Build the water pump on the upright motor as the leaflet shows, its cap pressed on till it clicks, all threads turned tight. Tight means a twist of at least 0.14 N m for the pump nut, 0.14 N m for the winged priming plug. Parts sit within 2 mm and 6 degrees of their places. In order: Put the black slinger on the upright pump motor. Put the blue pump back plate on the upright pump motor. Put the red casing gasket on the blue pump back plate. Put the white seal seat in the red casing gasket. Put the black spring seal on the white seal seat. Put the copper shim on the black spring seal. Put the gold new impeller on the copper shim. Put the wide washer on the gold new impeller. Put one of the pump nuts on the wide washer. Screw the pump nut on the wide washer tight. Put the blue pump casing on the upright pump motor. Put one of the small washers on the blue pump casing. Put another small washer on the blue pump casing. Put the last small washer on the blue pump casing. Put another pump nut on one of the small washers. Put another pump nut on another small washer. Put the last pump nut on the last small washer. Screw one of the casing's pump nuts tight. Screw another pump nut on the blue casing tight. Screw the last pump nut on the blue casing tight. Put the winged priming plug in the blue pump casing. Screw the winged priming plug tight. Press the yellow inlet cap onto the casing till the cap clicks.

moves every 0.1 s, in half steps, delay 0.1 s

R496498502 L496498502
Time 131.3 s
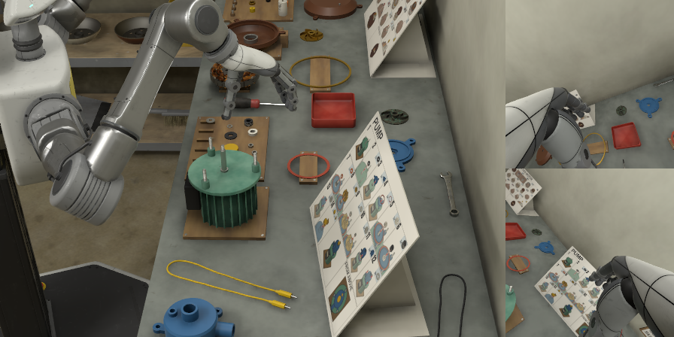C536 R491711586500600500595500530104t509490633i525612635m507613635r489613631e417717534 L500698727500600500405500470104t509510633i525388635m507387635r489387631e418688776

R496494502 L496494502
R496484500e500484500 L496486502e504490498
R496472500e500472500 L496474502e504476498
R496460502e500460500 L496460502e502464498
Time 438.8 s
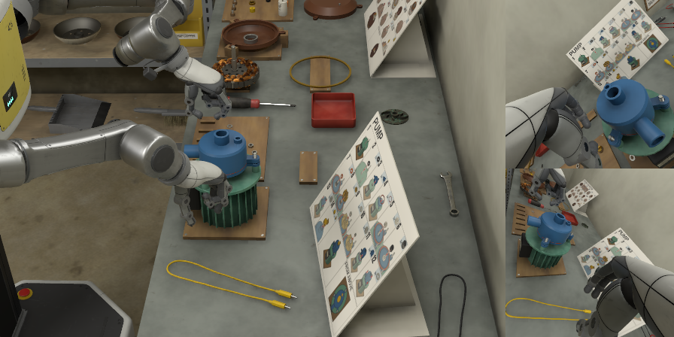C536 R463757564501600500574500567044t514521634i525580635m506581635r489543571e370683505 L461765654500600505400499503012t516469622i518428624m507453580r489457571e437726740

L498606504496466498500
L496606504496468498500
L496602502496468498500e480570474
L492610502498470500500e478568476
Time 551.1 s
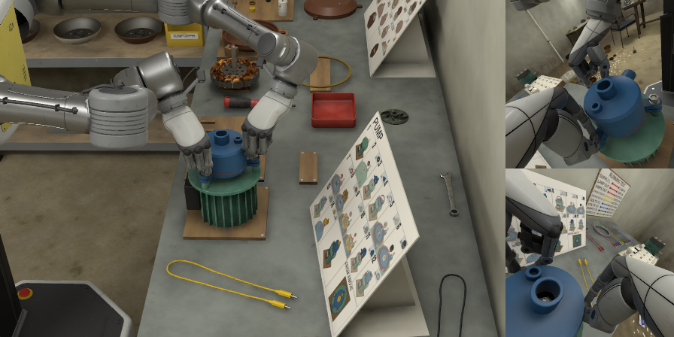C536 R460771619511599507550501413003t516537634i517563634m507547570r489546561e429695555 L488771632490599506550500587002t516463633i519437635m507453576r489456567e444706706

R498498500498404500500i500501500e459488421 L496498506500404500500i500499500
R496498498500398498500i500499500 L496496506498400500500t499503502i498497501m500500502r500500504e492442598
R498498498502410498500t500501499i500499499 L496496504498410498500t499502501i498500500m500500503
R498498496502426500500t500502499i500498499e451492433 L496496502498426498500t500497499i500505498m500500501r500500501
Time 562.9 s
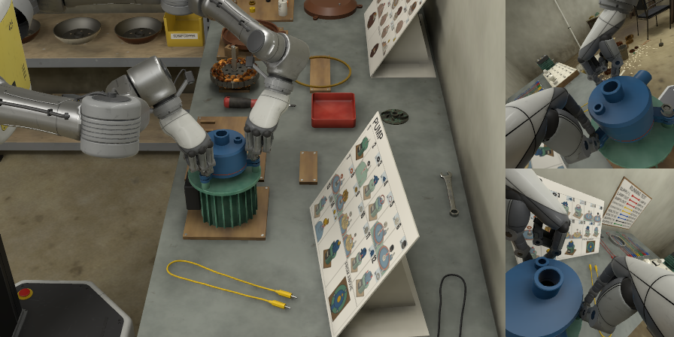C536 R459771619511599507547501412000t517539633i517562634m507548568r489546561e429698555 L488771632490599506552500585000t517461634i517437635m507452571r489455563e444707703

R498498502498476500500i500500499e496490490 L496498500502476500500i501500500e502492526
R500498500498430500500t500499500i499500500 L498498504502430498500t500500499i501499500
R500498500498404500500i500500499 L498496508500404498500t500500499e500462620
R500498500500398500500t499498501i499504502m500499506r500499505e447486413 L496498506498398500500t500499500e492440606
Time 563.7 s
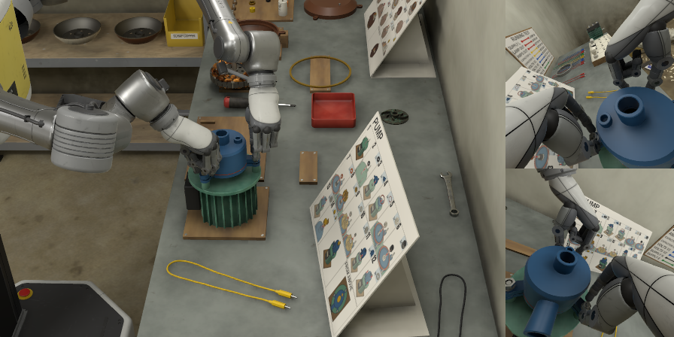C536 R460771618502599511598500480006t516535634i517568636m507546578r489543569e415693533 L488771633489599497468499595003t516464634i519435635m507452573r489456565e441683725

Rt501506498i501493498m500501500 L494496502t502479493i501519493m499500503r500500503
R498498500502508500500t502516495i503484494m500500497r500501498 L496498500500508498500t504468486i504529486m500500499r500499499
R498498502502538500500t501515495i502485494r500500497 L500498500500538500500t502476490i503522490r500500497
R496498504500558500500t501516495i502485495m500500496r500500497 L500498502500558500500t502478491i503518492m500500497r500500497
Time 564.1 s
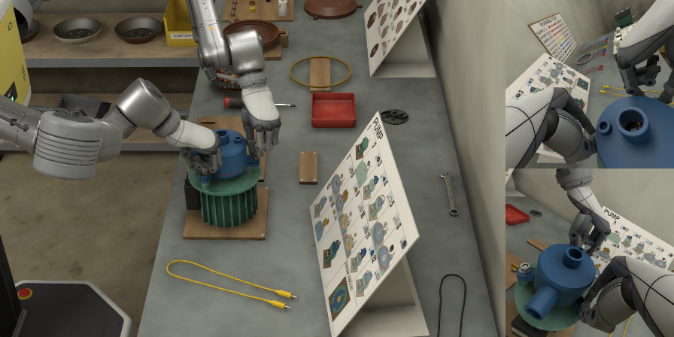C536 R460771618501599512599500489000t517538633i518562634m507547578r489544570e415693533 L488771633490599496459500591000t517462634i518439634m507453575r489456567e441684725

R496498504500570500500t502519494i503483494m500500497r500500497e547508563 L496498500498572502500t501481493i499515493m500500497r500499497
R496498504498586500500t502520493m500500497r500500497 L494496496500586502500t501484494i495514494m500500497r500499497
R496498504498596500500t502521492i503481492m500500497r500500497e557512591 L496498498500598500500t501484494i501514494m500500497r500499497e508576404
R496498504498602500500t502518494i502484494m500500497r500501497 L498498498500602502500t501485495i502513495m500500497r500499497
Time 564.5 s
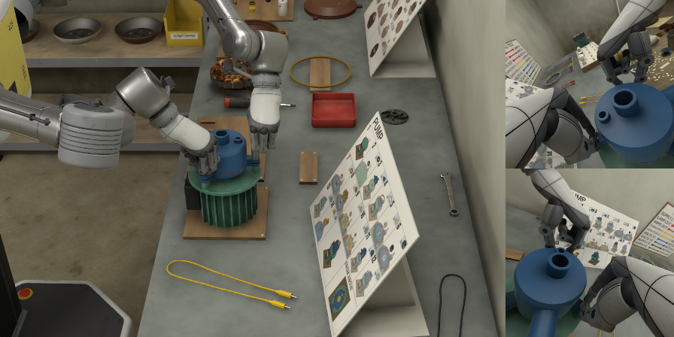C536 R459771618507599511579501438000t517539634i519562635m507547574r489544566e425695547 L488771633489599502513499599000t517461633i517438634m507453571r489455563e444703717

R496498504498586500500t501511497i501490497m500500499r500500499e539502581 L496498498500588502500t500491497i501508497m500500499r500500499
R496498504496548502500t500502500i501499500m500500501r500500501 L494498498500548502500t500499500i500502500m500500501r500500501
R498498502498498500500t500499500i501500500m500500502r500499502 L496496500502498500500t500501500i500501500m500500502r500501502
R500498502498446500500i501500500 L498498502502448500500i500499500e503486566
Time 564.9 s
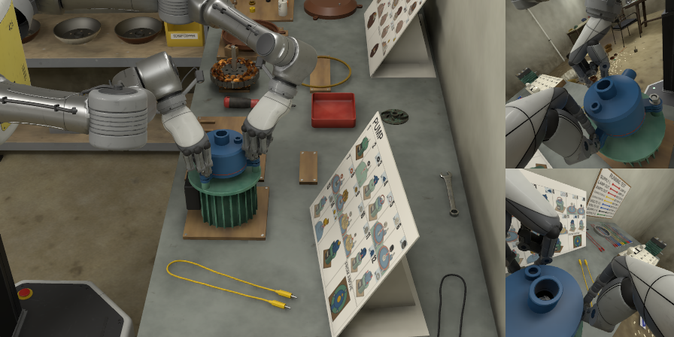C536 R459771619511599506545501411002t516538634i518564636m507547574r489544565e429695556 L488771632490599506554500584002t516463634i517437635m507453570r489455562e444707703

R500498500498414500500t500499499i500500499r500500501e467484437 L498498504500414500500t500500499
R500498500500400500500i500501499 L498496506498400500500t500501500i500499500
R498498498502402500500e445490413 L496496506498402498500t500499500i500501500e487434586
R498498496502418498500 L494496504498418498500e489418544
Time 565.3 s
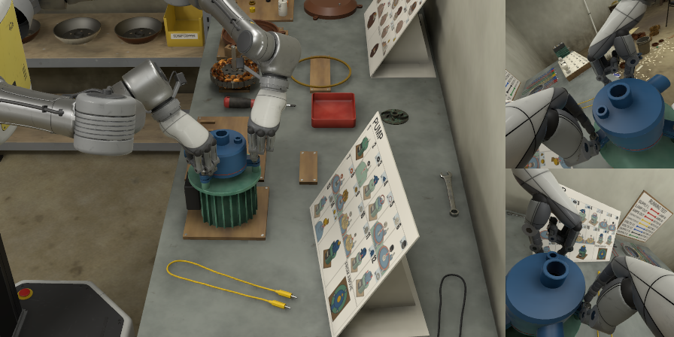C536 R460771619505599510586500450004t516536634i519565635m507547574r489544566e421692541 L488771633488599501500499600004t516464634i517435635m507453571r489455563e443696724

R498498496502432498500 L494498502496432498500
R500498498502440500500t500498501i498502501m499500506r500500505 L498498502496442498500t500500501i500499500m500500509r500501508e486400474
R500498500502464500500i498499501 L496498504498466500500t501490497i501509497m500500507r500501507
R500498500502494500500 L496496502498494500500t502479492i503519492m500500502r500500502
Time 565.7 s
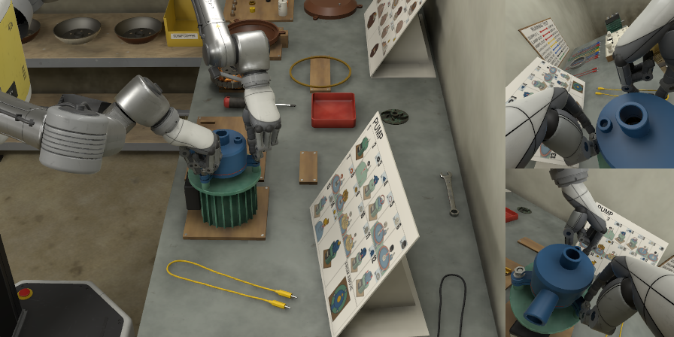C536 R460771618500599511600500495006t516535634i518566635m507547578r489544569e413691532 L488771633489599495455500589004t516464634i517436635m507453576r489457567e440677723

R498498502502526500500t501511497i501491497m501500500r500500501 L498500502500526498500t502477491i503520492m500500497r500500497
R498498504500552500500t502522493i503481493m500500496r500500497e535508541 L500498502500550498500t502478492i504520492r500500497
R496500506500566500500t503524491i504479491 L498498502500566500500t502476490i504520491m500500497r500500497
R496498504500580500500t502521492m500500497r500500497e551508571 L498498500500580502500t502477491m500500497r500499497
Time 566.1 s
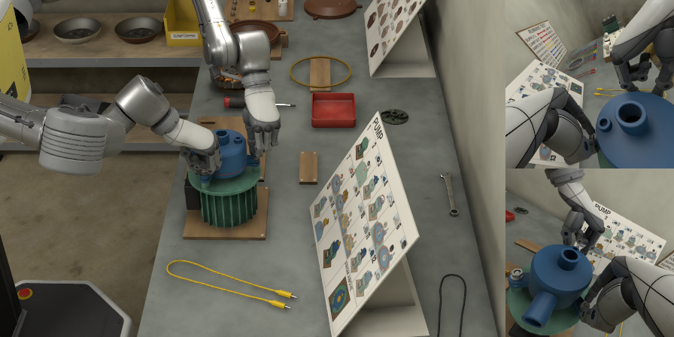C536 R460771618504599512594500466000t517538633i518562635m507547577r489544569e418692537 L488771633489599498482500598000t517461633i521438634m507453574r489456566e442692726

R496498504500594500500t502520493i503482493m500500497r500500497 L496498498500594502500t502480492i500519492m500500497e513588420
R496498506498600500500t502519493m500500497r500500497 L494498496500602502500t502482493i498518492m500500497r500499497
R496498508496598500500t502516495i500486495 L494498498500600500500t501485495i498515494
R498498506496564500500t500506498i499495498m500500501r500500501e529512558 L494498498500566502500t501494498i502506498m500500501r500501500
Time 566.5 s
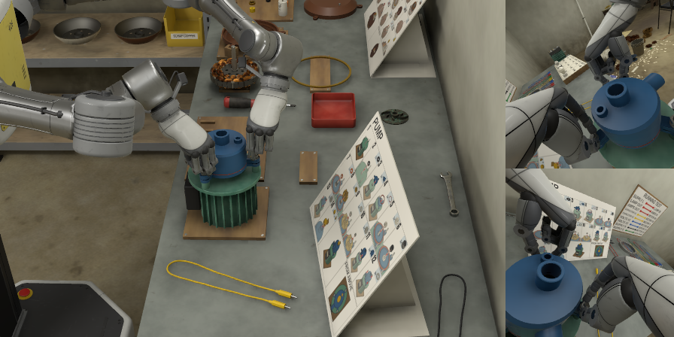C536 R459771618510599509558501419000t517538634i521561635m507547574r489544565e428695554 L488771632490599505541500591000t517461633i518438634m507453571r489455562e444706707

R500498504498520500500t500499500i500500499m500500502r500500502 L496498500502520502500t500499500i504500500r500501502e495504450
R500498502498466500500i501500500 L498498502502466500500t500500499i504500500
R500498502498424500500i501501500 L498498506502424500500i502500500e504474602
R498498500498402500500t500500499 L496498508500402500500t500500499i501499500
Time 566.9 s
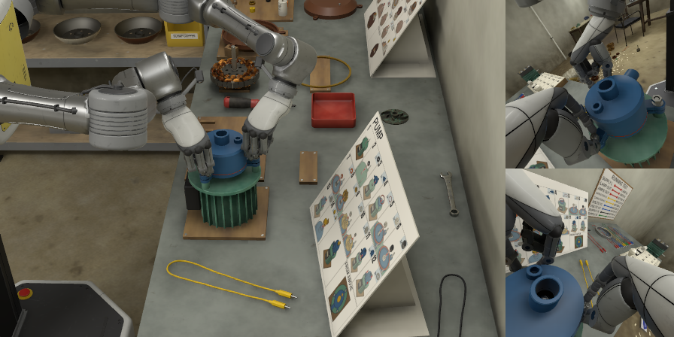C536 R460771619509599508564500423003t516536634i521564635m507547575r489544567e427694551 L488771632489599505534499594002t516463633i522437635m507453572r489456564e444704712

R498498498500398500500e447486411 L496496506498400498500t500499500i501500500e490438598
R498498498502410500500 L496496504498412498500
R498498498502426498500t500501500 L496496502496426498500t499500501i494500500m499500508r500500507e488412520
R500498498502436498500 L496498502496436498500t500496499i495504498m500500506r500500505
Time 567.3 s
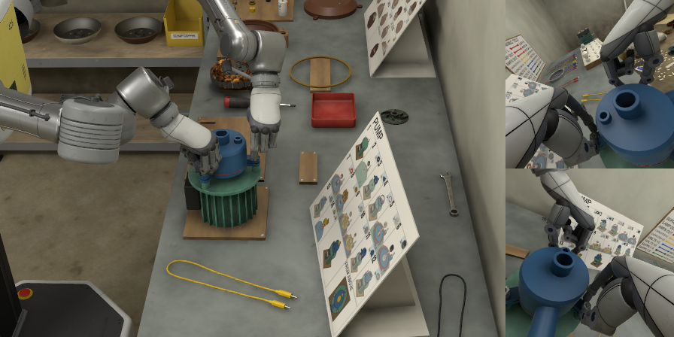C536 R459771619503599511596500471004t516536633i521564635m507547575r489544567e417692536 L488771633488599499477499597003t516463633i523436635m507453573r489456564e442688726

R500498498502454500500i500499499 L496498504498454500500t500495498i496505498m500499500r500499500
R500498500502478500500 L494496502498478500500t500502501i499497501m500500502r500500503
L496498502t499504501i498496501m500500502
R498498504t500499500i496502500m500500505r500500504 Li498495501m500501504r500501504
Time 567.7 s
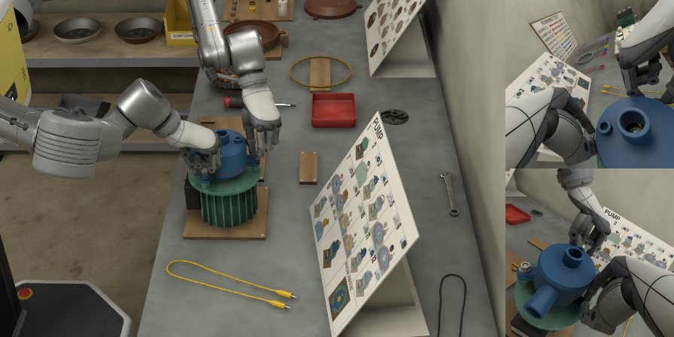C536 R460771618500599512600500498003t516536633i520564634m507547575r489544567e413691531 L488771632489599494451500587005t516465634i517434635m507453579r489456571e440676722

Rt500505499i497498499m500500503r500500503 Li499498500
Rt501511497i499492497m500500499r500501499 Lt500499500m500500501
Rt501515495i501487495r500500497 Lt500497500i500502500
R498498502500502500500t501513495i502488496m500500497r500500497e504494504 L496498502500504500500t500498500i500501500
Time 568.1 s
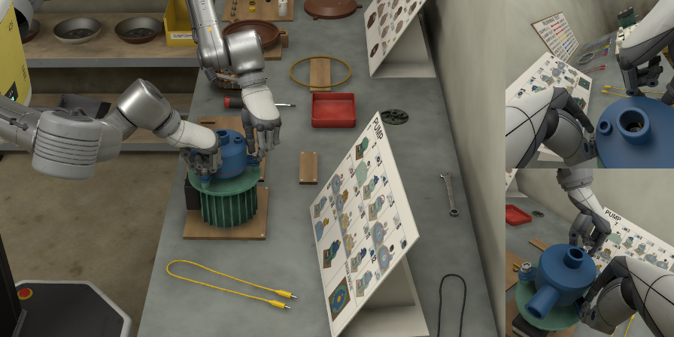C536 R460771618500599512600500498001t517538633i518563634m507547577r489544568e413692531 L488771633489599494452500588007t516466634i516433635m507453580r489457572e440676722

R498498502500508500500t501514495i502488496m500500497r500500497 L498498502500510500500t501489497i502510497m500500498r500500498
R498498504500532500500t501514496m500500497r500500497 L498500500500532500500t502478492i503521492m500500496r500500497
R496498504500554500500t501514496i502487496m500500497r500501497 L498500500500554500500t503473489i505525489r500500497
R496498504500566500500t501518494i502484494m500500497r500501497e545508557 L498498500500566500500t503474489i504522490m500500496r500500497e514604496
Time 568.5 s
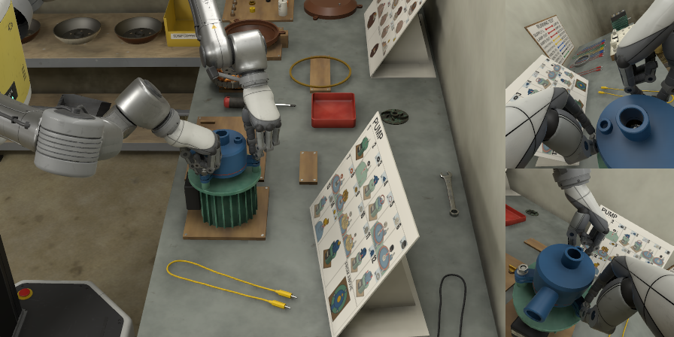C536 R459771618502599513598500482000t517539633i518563634m507547573r489544565e416692535 L488771633489599496466500594000t517462634i517438634m507453578r489457569e442689727

R496498504498580500500t502521492i503481492m500500497r500501497 L498498500500580500500t502475490i504521491m500500497r500500497
R496498504498594500500t502522491i504480491m500500497e557510587 L498498498500594500500t502476490m500500497r500500497
R496498504498602500500t502525490i504478490m500501497r500501498 L496498496500602502500t502478491i500520491m500500497r500500497e506562376
R496498506498596500500t502520493i503483493 L494498496500598502500t501484494i499516493
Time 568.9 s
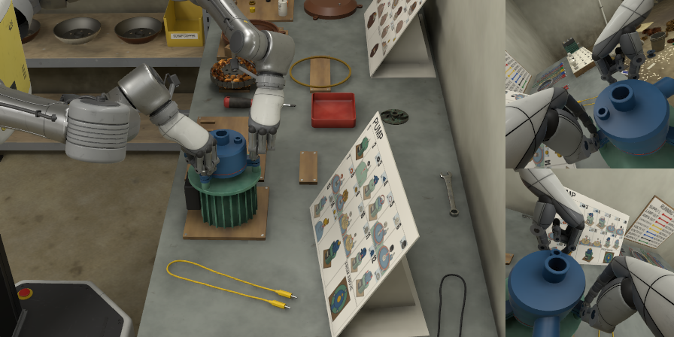C536 R459771618510599509564501423000t517539633i521562634m507548569r489545561e427694550 L488771632490599504535500594000t517460633i520437634m507453573r489457565e444705713

R498498504498560502500t500507498i498493498m500500501r500500501 L494498498502560502500t500495498i500505498m500500501r500500501
R498498504498514502500t500499500i496501500m500499502 L494498500502514502500t500500499i502500500
R498498502498460500500i498501500 L496496502502460500500t500499500i502499500e505490546
R500498500498420500500t500499500i499501500e471484444 L498498506502420498500t500499500i501499500
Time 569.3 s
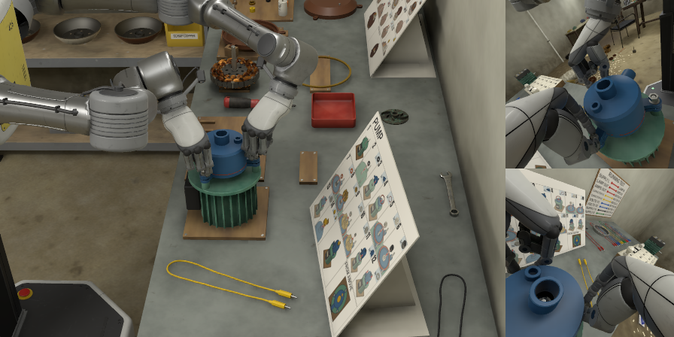C536 R459771619511599507546501411002t516538634i518564635m507548570r489546562e429695554 L488771632490599506554500584002t516463633i520437634m507453574r489457566e444706706

R498498500498402500500 L496496506500402498500t500499500i501499500
R498498498500400498500t500501499i499498499 L496496506498400500500t499503501i496498501m499500506r500500505
R498500496502412498500t500502499e445492421 L496498504496412500500t499504501i495498501e489426556
R498498496502428500500i500497499 L496498502496428498500i496498501m500500505
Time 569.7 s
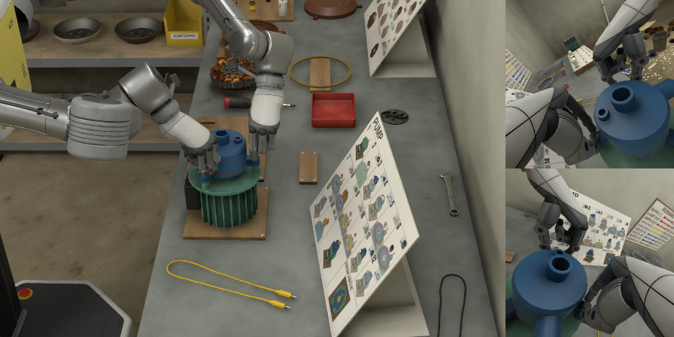C536 R460771619505599510592500460004t516536633i517565634m507547570r489546562e419692538 L488771633488599500489499599005t516464634i518433635m507453577r489457569e443693726

R500498498502436500500t500500501i500502500m500500510r500498509 L496498502498438498500t500499500i499501500
R500496500502456500500t500511497i501491497m500500508r500498508 L496496502498458500500i500503499
R498496500502484500500t502524491i504478491m500500503r500499503 Lt501491498i501508498m500500499r500500499
R498498502502518500500t504534484i506469485m500500497r500500497 L498500502500516498500t500497500i500503500m499500500r500500501
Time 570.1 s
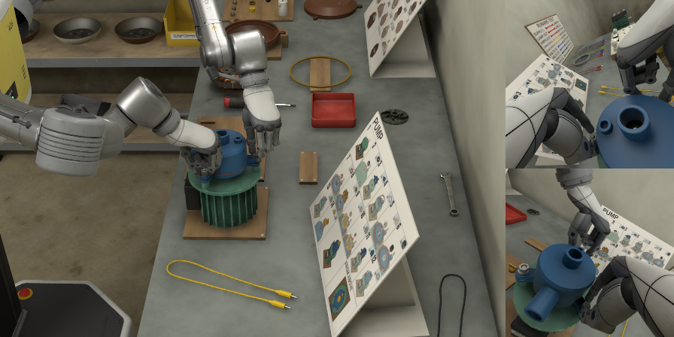C536 R459771618500599511600500497001t517538633i517564634m507547578r489543569e413691531 L488771633489599495453499588004t516464634i517434635m507453580r489457571e440678723

R498498504502546500500t502524490i504476490e529506534 L500500502500546498500t501494498i501505499m500500499r500500499
R498498504500562500500t501518493i502482493m500500497r500500497 L500500502500562500500t501487496i502510497m500500497r500500497
R496498504500576500500t502521491i503480491m500500497r500501497 L498498500500576500500t501487496i502511496
R496498504500590500500t502523490m500500497e555514583 L498498498500590500500t501490497i501509497m500500496r500500497e513590432
